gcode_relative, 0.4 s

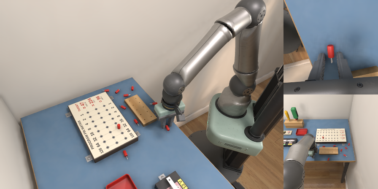R 337 324 833, 0 0 -100, 77 64 0, 22. Base. Camera 299 847 1499, 20 -69 -70, -95 -31 3

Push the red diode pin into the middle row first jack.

G91 G1 X-8.9 Y8.9 Z5.0 A-20.6 B-16.1 C3.0 S22.2
